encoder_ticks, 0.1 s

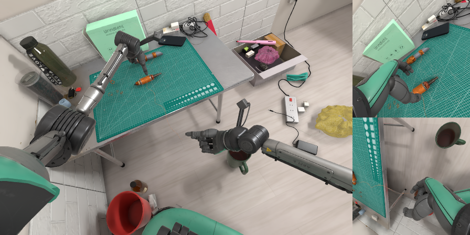R joints 71 22 -91 87 -107 30 -52, 456 161 54, -18 97 -17, 28 -11 -95, 30, tips 15 16 124, 15 78 126, 6 44 74, -10 41 66, -21 40 59. L joints 58 35 -16 62 12 -64 43, 697 481 94, -1 2 -100, -75 -66 0, 64, tips 15 -6 125, 24 -85 126, 6 -85 126, -10 -41 63, -22 -40 56. Torso joints 58. Camera 248 36 597, 41 33 -85, 38 -91 -17
2861,2301,1008,3042,826,2394,1454,30,15,16,124,15,78,126,6,44,74,-10,41,66,-21,40,59,2704,2442,1865,2754,2187,1323,2539,64,15,-6,125,24,-85,126,6,-85,126,-10,-41,63,-22,-40,56,58

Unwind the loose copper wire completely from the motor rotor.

2871,2339,1015,3080,843,2404,1443,30,15,16,124,15,78,125,6,44,74,-10,41,66,-21,39,60,2709,2454,1874,2791,2193,1279,2536,63,15,-8,124,24,-86,126,6,-86,126,-10,-40,64,-21,-40,58,58
